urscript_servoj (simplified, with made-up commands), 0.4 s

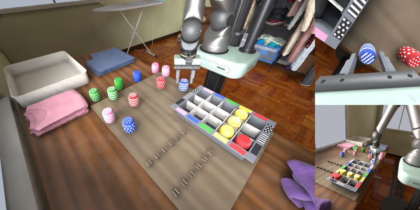R joints 15 24 26 138 -27 23 -11, 372 50 66, 0 0 -100, 71 -71 0, 55. Torso joints 503. Camera 862 387 450, -49 -53 -69, -73 69 -1
servoj([0.2605, 0.4126, 0.4523, 2.4084, -0.4655, 0.3983, -0.1927])
rq_move(128)
set_torso([0.503])

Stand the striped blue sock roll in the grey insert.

servoj([0.2569, 0.4129, 0.4487, 2.4080, -0.4642, 0.3974, -0.1846])
rq_move(220)
